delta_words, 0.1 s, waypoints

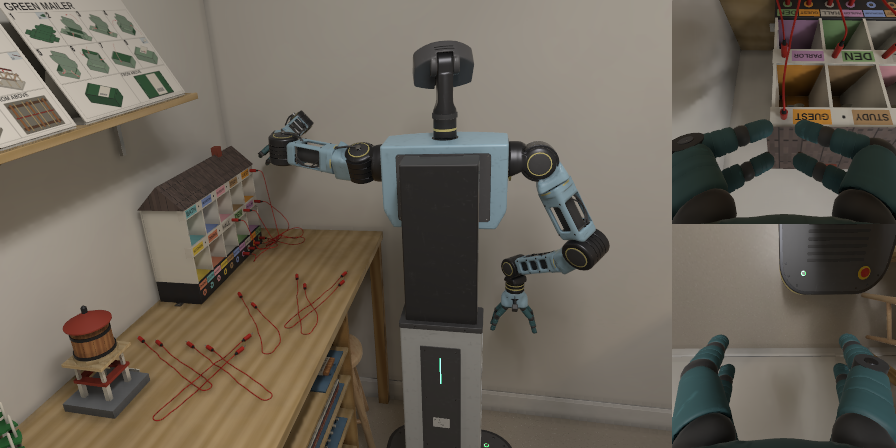R 512 1022 1561, 0 100 0, -96 0 27, 112, tips 19 -66 131, 19 66 131, -19 66 131, -19 -66 131. L -318 496 1983, -74 64 21, -27 0 -96, 18, tips 19 17 109, 19 -17 109, -19 -17 109, -19 17 109. Base. Camera 1681, -3 36 93, 100 8 0

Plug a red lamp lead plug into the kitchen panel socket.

R right 0r500500500 L right 1 up 1 tipaway 0 close 1t500500500i500500501m500500500r500500500 B500500500
